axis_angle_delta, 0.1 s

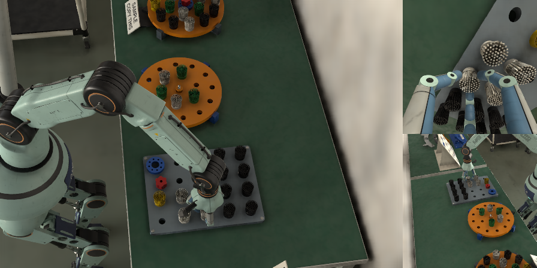R 463 -239 49, 1 0 -100, -6 100 0, 34, tips 0 -25 146, 21 12 147, -22 13 147. Base. Camera 310 -954 1649, 9 52 -85, 99 -13 3

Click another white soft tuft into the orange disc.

position: 0.0 0.0 0.0; gripper: 1.8; thumb: 0.0 0.5 -0.1; index: -0.6 -0.4 -0.1; middle: 0.5 -0.2 -0.1
